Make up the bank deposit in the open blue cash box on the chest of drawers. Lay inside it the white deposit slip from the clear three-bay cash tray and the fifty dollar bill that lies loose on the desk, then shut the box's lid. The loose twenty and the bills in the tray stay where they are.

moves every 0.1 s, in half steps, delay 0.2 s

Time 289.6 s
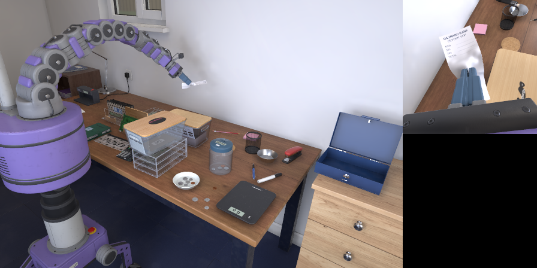C526 R482612641572569496494500400002e403537604

B499486500
B499479500
B498474500
B497469500
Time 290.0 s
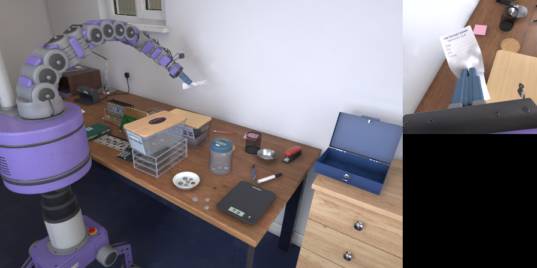C526 R483612640573569495494500400002e405537602

B497464500
B497459500
B497454500
B497450499
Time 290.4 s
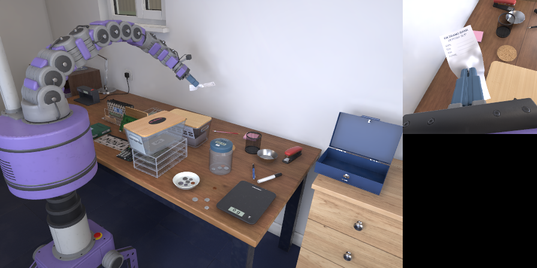C526 R495612631573569495494500400002e416537594

B496445499
B496442500
B495439500
B495436500
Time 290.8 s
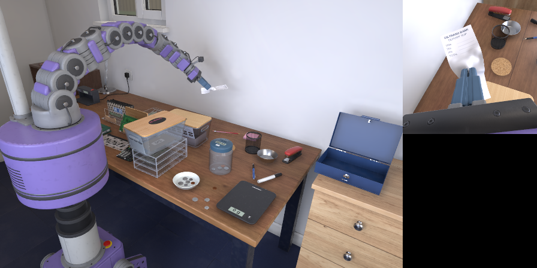C526 R512612617572569495493500400002e434537580

B495433500
B495431500
B495429499
B495427499
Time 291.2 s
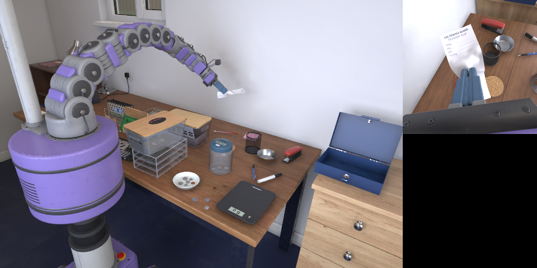C526 R531612602573569495493500400002e455537563

B494426500
B494427500
B495427500
B495428500
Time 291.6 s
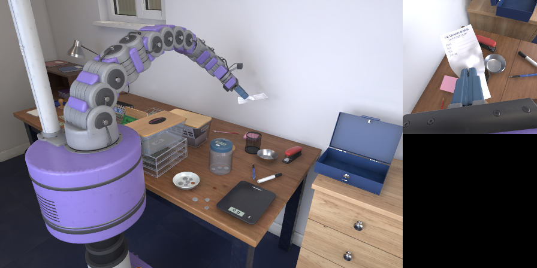C526 R560612580572569495493500400002e480537543

B495429499
B495430499
B495432500
B495434500
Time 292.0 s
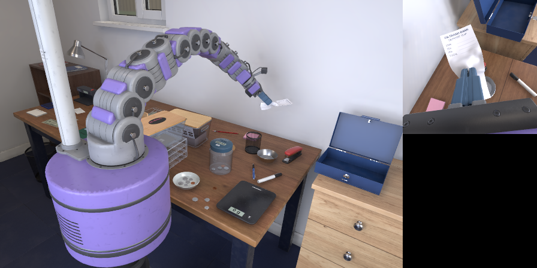C526 R584612560572569495493500400002e505537524

B495436500
B496441500
B496445499
B496448499
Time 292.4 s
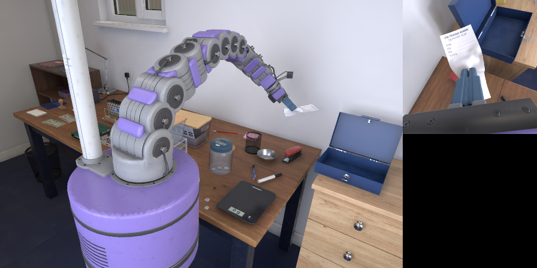C526 R605612544572569495493500400002e528537505

B496453500
B497457500
B497462500
B498467500
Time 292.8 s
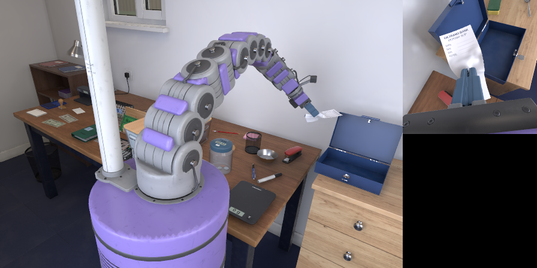C526 R624612528572569495493500400002e546537491

B498472500
B498478500
B499484500
B500490500
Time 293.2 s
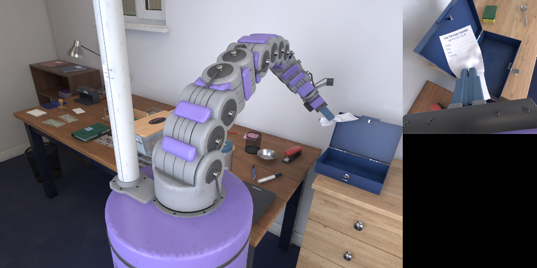C526 R638612518572569495493500400002e558537482

hold
hold
hold
hold
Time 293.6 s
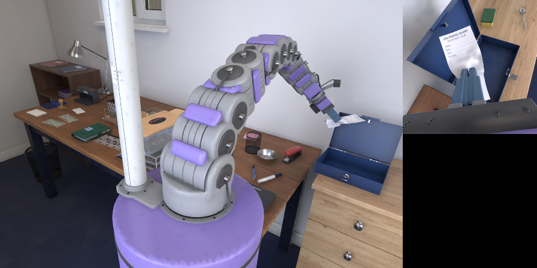C526 R642612515572569495493500400002e561537479

hold
R512518483500504504500
R524540466501508511500
R537560451502512514500
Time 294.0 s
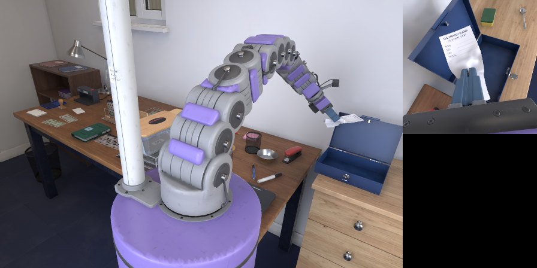C526 R641612515572569495493500400002e562537479

R542572444503512516500
R540584445503512516500
R534594455502510514500
R522598472503506510500
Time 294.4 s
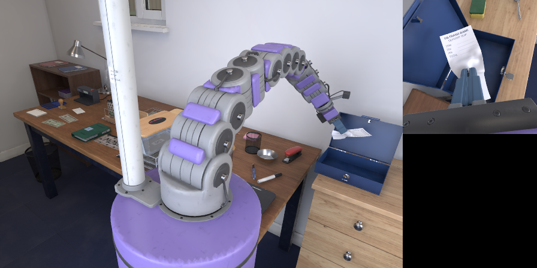C526 R648625506565576490485500401002e571545476

R508602485
R502586495
R498572496502500499500
R498554501
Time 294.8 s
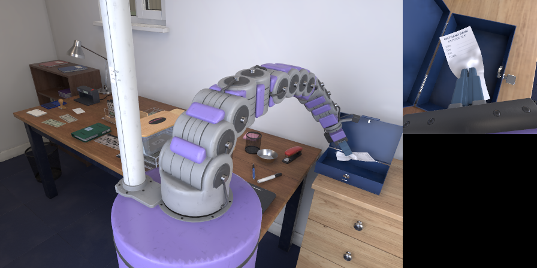C526 R654647499557581488479500402002e579562474

R496544502
R496534502
R498528501500500500533
R498516501500500500500
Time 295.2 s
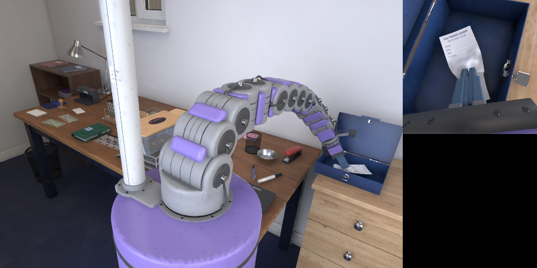C526 R654661499557581488479500402002e580575475

hold
R496498500
hold
hold
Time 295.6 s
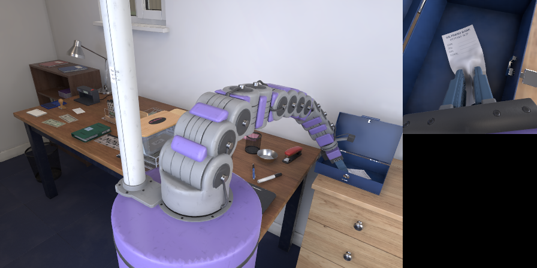C526 R654665499557581488479500402023e580579475

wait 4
R497496499
R496496500
hold
hold
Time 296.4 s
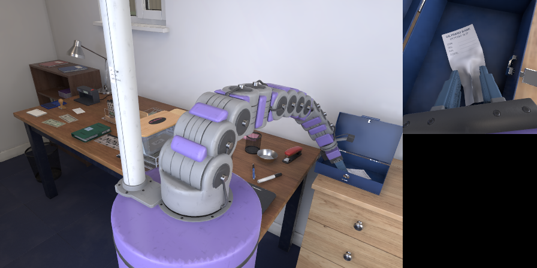C526 R654665499557581488479500402035e580579475

hold
R499472498
R499444498
R496418502501498497500
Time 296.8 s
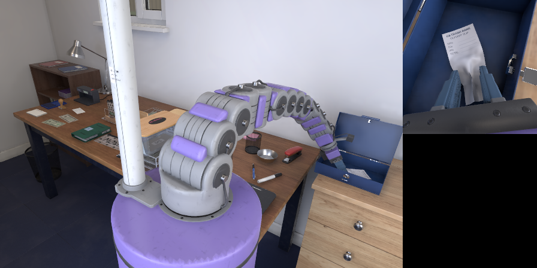C526 R653665500557581488479500402035e580579475

R492402511500496496509
R472412529498490492500
R456424552497482484500
R440444564495476480500
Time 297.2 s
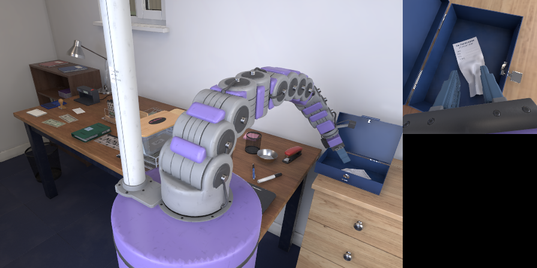C526 R652648501560580490482501402042e578564475

R433454569497474479500
R423464566499474483500
R416462560502474486500
R412464548502474490500
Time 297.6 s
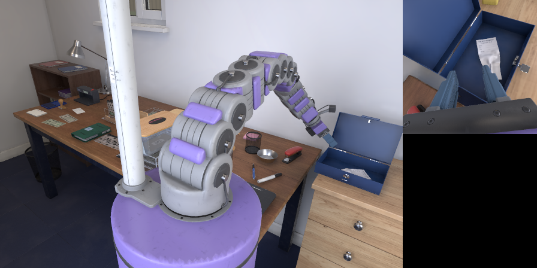C526 R639637515572570500501500400044e566554480

R407466542501474493500
R404464541502476495500
R403468533500476496500
R401466529501476497500
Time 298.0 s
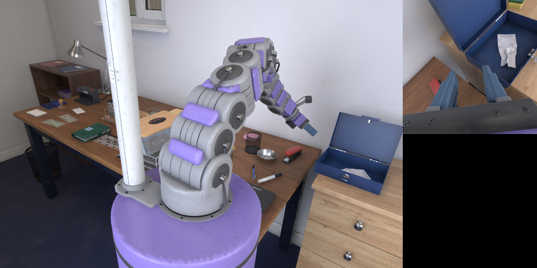C526 R619630526575564516521500402044e549546483

R397468525501476502500
R394470520500476504500
R394472511498476505500
R393478502495476507500
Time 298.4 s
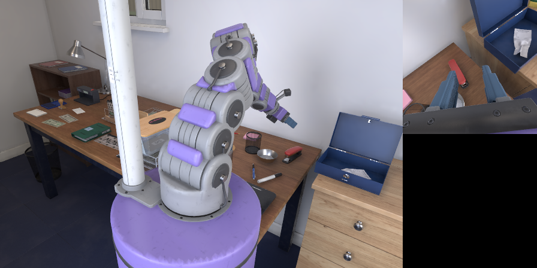C526 R598624532572562530538501407044e530539482

R392478496494474510500
R396486486493474512500
R405486481493476512500
R424492481493482512500
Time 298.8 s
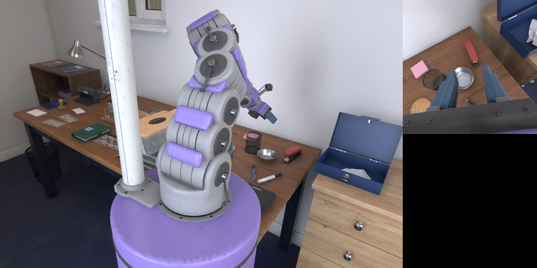C526 R575620532562567541555500416044e511532478

R444494485494488510500
R472500489495494507500
R489498496
hold
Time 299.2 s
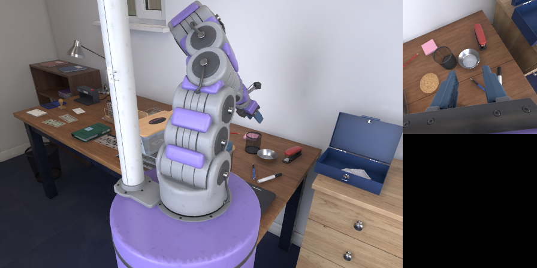C526 R560619529552573544564500424044e499527473

hold
hold
B500503500
B499508500
